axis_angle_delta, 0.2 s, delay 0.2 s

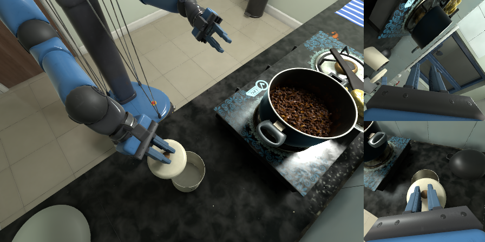R 733 -116 1056, 61 36 -71, 51 -86 0, 19. L 564 243 1109, 99 -12 -7, 13 59 80, 26. Camera 863 -165 1510, -36 28 -89, 62 78 -1

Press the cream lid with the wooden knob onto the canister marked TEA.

right position: 4.7 2.8 -0.7; rotation: -0.69 -0.71 0.12 0.9; gripper: 0.0
left position: 0.1 0.0 0.0
